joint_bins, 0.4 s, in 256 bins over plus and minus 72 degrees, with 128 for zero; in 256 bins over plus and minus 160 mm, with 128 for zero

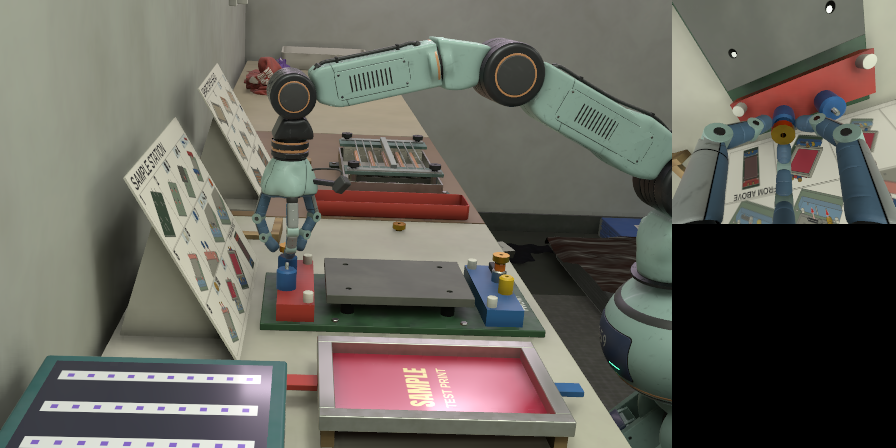R joints -7 45 48 -1 77 -32, 633 74 89, -1 0 -100, 78 62 -1, 32, tips 0 -24 147, 20 12 146, -20 12 146. Torso joints 208. Base. Camera 628 1444 561, -5 -95 -30, -100 4 5

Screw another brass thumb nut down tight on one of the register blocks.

128 128 128 128 128 41 57 128 128 128 128 128 128 128 128 128 128 128 128 128
